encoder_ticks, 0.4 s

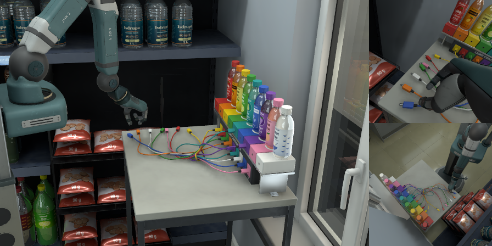R joints -10 36 144 -38 33, 442 102 75, 3 34 -94, 96 -27 -7, 11, tips 15 29 124, 15 65 125, 6 43 74. Torso joints 733. Base. Camera -174 -1384 752, 45 80 -39, 87 -48 1
1929,2459,3685,1620,2428,11,15,29,124,15,65,125,6,43,74,733,0,0,2048

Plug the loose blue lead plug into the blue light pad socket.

1885,2534,3675,1538,2400,11,15,29,124,16,65,125,6,43,74,733,0,0,2048
